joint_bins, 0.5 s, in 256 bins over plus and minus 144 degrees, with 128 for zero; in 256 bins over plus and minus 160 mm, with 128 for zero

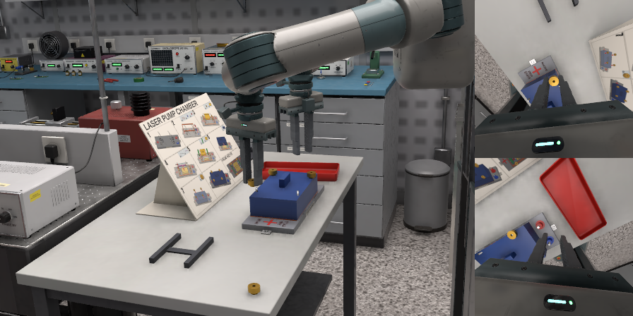R joints 57 34 -83 134 -118 100 145, 385 -119 122, 0 0 -100, -76 -65 0, 33. L joints 81 35 -105 117 -107 76 144, 499 141 119, 1 0 -100, 86 -52 0, 25. Torso joints 874. Base. Camera 282 1595 633, 17 -94 -29, -99 -16 -5

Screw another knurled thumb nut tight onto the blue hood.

128 128 128 128 128 128 128 66 127 126 129 128 127 129 136 30 128 128 128 128
